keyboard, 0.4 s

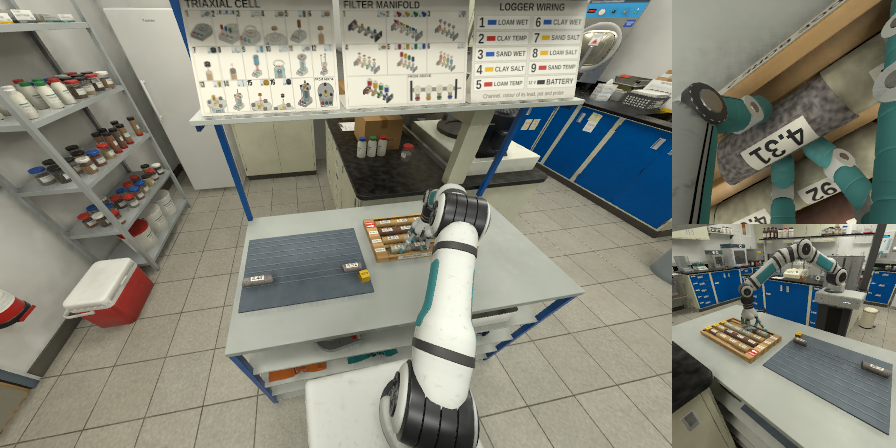R 380 766 695, 0 100 -2, -15 2 99, 32, tips 0 -27 146, 98 -32 141, 13 18 146, -14 18 145, -99 -33 140. Base. Camera 1664, 0 68 73, 100 0 0

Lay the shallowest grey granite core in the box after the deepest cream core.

> a22 f1 s4 x15
